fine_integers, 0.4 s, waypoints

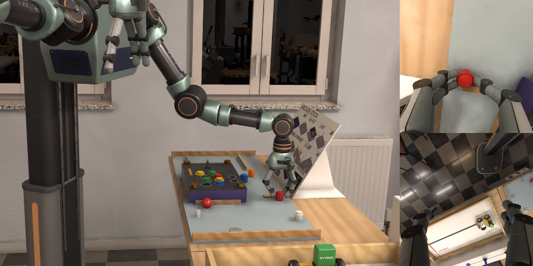R 330 -399 534, 0 0 -100, 0 100 0, 126, tips 0 -75 146, 12 74 147, -12 74 147. L 537 345 37, 0 0 -100, -83 -55 0, 26, tips 0 21 145, 12 -21 146, -12 -22 146. Base. Camera 802 -1376 649, -30 93 -23, 95 31 2
33001,-39949,53429,7,-31399,-1,12610,0,-7490,14558,1152,7365,14673,-1151,7365,14673,53677,34486,3688,27663,-14869,31,2597,0,2148,14470,1151,-2117,14604,-1152,-2200,14608,0,0,0

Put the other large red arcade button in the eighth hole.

33038,-39950,53423,5,-31390,-6,12610,0,-7487,14559,1152,7360,14675,-1151,7360,14675,53553,34462,4205,27664,-14866,27,1097,0,1226,14229,1151,-1400,14449,-1152,-1440,14446,0,1,1
